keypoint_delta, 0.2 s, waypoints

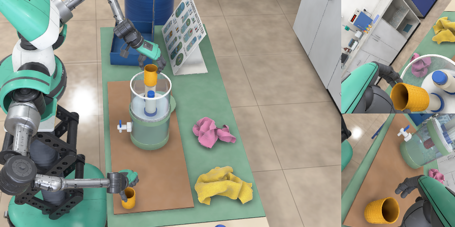R -94 1428 934, 20 98 -3, 9 1 100, 67, tips 15 6 124, 24 88 125, 6 88 125, -10 41 65, -22 39 59. L -18 1149 1339, 2 99 17, -99 0 12, 49, tips 15 -14 125, 24 -77 125, 7 -78 126, -10 -43 57, -21 -41 52. Base. Camera 1536, 4 72 69, 100 -5 0

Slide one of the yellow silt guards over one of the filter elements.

R501520503501500494503500502t500500500i500500500m500500500r500500499l500500500 L499531496517498507487498509t501490499i499505500m500504499r500500500l500500501 B500500500
